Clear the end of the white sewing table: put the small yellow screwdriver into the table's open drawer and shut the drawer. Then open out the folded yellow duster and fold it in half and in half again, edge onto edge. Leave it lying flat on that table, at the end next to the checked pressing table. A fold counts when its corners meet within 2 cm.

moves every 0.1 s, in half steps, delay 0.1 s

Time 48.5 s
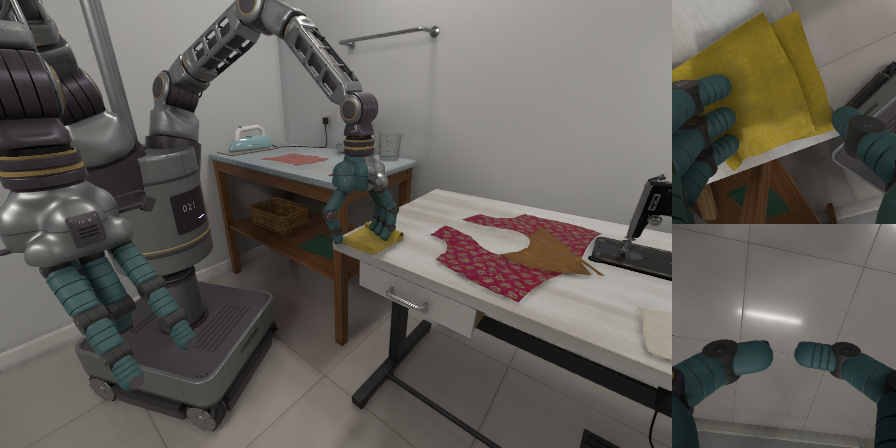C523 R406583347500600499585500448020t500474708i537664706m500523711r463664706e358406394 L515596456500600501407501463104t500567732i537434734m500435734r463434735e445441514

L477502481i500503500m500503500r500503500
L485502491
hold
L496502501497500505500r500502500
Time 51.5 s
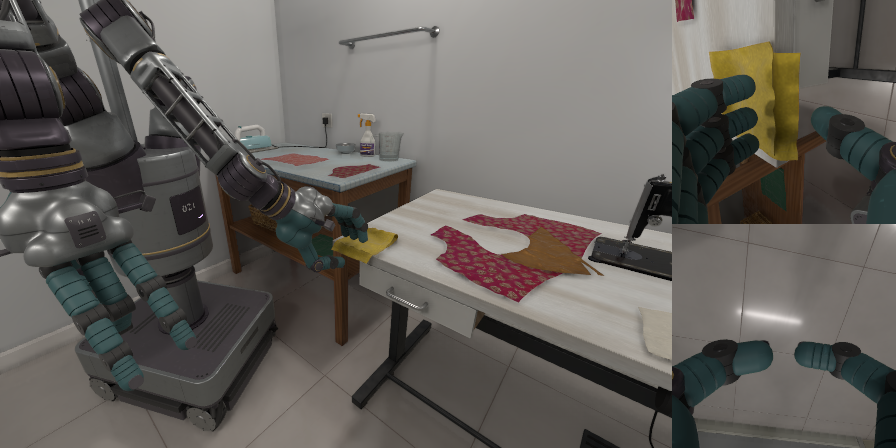C523 R406583347500600499585500448020t500474708i537664706m500523711r463664706e358405394 L505600440563565542455575451058t500545732i537459734m500458734r463458735e378469447

L523504525
L519500524
L510496516
L501496506
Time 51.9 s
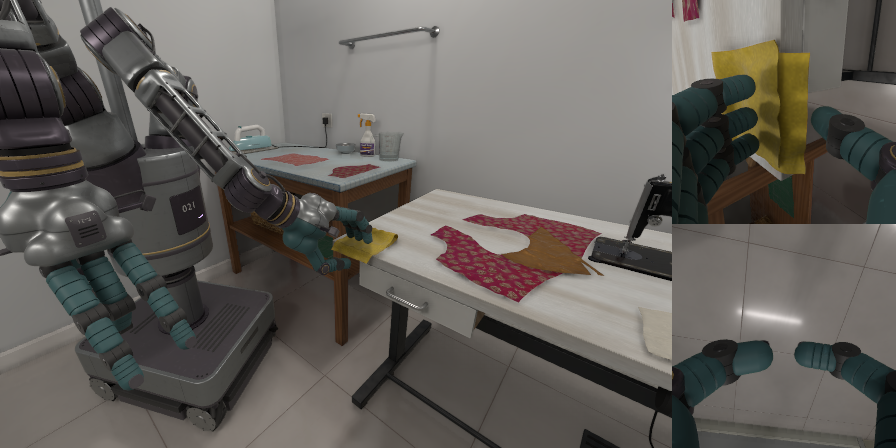C523 R406583347500600499585500448020t500474708i537664706m500523711r463664706e358406394 L510602444564564542456576452058t500545732i537459734m500458734r463458735e380470447

hold
R499496502
L501494504i500499500m500499500
L503488505502500500500
L506482507r500501499
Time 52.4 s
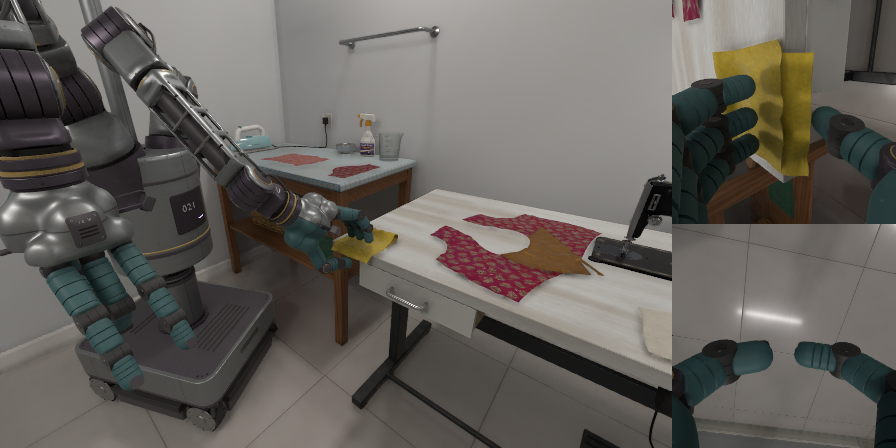C523 R406583347500600500585500448020t500474708i537664706m500523711r463664706e358406394 L510601444564564542456576452059t500545732i537458734m500458734r463458735e380470447

L501484504t500497499i500501500m500501500r500502499
L499488502t500497500i500503500m500503500r500504500
L496492499t500496500i500504500m500504500
L496492499500500498500t500496500i500504500m500504500r500504500
